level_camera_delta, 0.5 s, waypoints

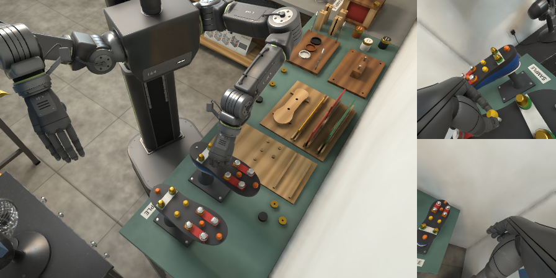R -285 539 361, 0 100 0, 52 0 -85, 81, tips 13 -10 103, 18 89 104, 3 90 105, -11 90 102, -24 88 86. L 36 800 450, 0 100 1, 41 -1 91, 4, tips 14 -27 105, 13 -50 106, 6 -37 56, -8 -35 49, -18 -34 45. Base. Camera 1015, 1 83 55, 100 -2 0

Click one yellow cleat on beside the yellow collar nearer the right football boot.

R500500500500500500500 L502509500500500500496t501492498i501509497m500500501r500500500l500500500 B500500500
